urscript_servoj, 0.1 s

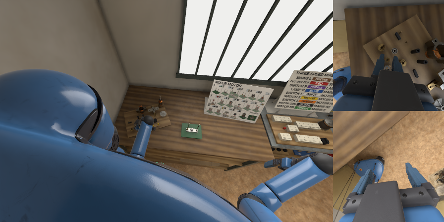R joints 31 15 99 0 -113 -31, 452 -441 202, 0 0 -100, 0 -100 0, 94. L joints 20 -13 98 -33 -78 81, 318 430 59, -6 54 -84, 99 11 0, 25. Torso joints 830. Base. Head 30 58. Camera 90 34 922, 46 27 -85, 50 -87 0
servoj([0.5447, 0.2582, 1.7212, -0.0001, -1.9797, -0.5448]) # right
rq_move(0) # right
servoj([0.3537, -0.2252, 1.7048, -0.5743, -1.3634, 1.4122]) # left
rq_move(187) # left
set_torso([0.830])
set_base([0.000, 0.000, 0.0000])
set_head([0.5234, 1.0115])

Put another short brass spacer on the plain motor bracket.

servoj([0.3534, -0.2162, 1.6483, -0.5804, -1.3231, 1.4396]) # left
set_base([0.000, 0.000, -0.0004])
